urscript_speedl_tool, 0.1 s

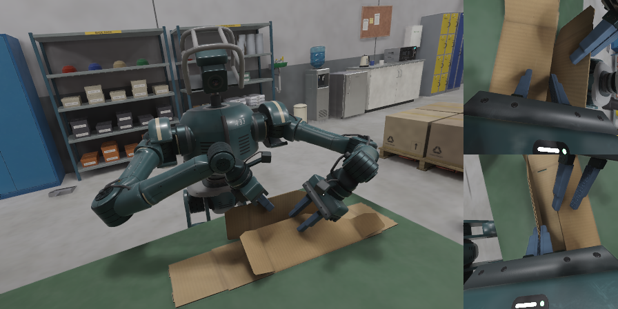R 62 384 621, 53 82 22, 33 4 -94, 2. L 135 412 580, -66 74 14, -27 -41 87, 35. Base. Camera 475, -3 34 94, 99 10 0

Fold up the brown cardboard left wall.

speedl(in_tool([0.000, 0.000, 0.000, 0.00, 0.00, 0.00]), a=5) # right
rq_move(255) # right
speedl(in_tool([0.089, -0.041, -0.131, 0.30, 0.01, 0.19]), a=5) # left
rq_move(177) # left
set_base([0.000, 0.000, 0.00])
